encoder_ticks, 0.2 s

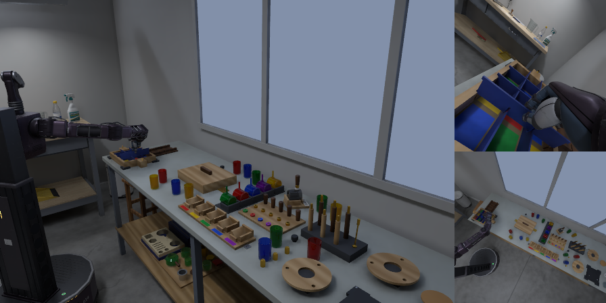R joints 72 57 -83 59 127 -55 -64, 571 -326 72, 4 11 -99, 64 76 11, 0, tips 12 35 104, 20 44 106, 5 45 105, -8 33 49, -17 30 48. Torso joints 638. Base. Camera -1253 -1477 732, 91 26 -31, 27 -96 -2
2873,2693,1099,2715,3488,1422,1315,0,12,35,104,20,44,106,5,45,105,-8,33,49,-17,30,48,638,0,0,2048

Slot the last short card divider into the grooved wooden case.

2868,2694,1102,2710,3491,1420,1307,0,19,71,80,14,22,94,3,27,93,-8,33,49,-16,30,48,638,0,0,2048
